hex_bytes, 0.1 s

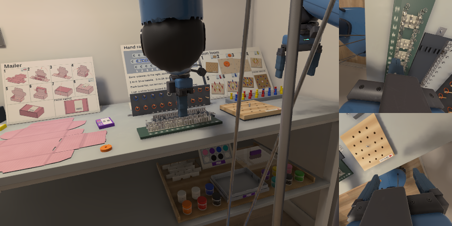R 419 87 655, 1 99 14, 100 0 -2, 94. L 31 192 633, 0 100 0, -29 0 96, 0. Base. Camera 250, -2 28 96, 100 8 0

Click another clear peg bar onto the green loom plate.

8008008008008008000008007FF815800800800F1D800800800
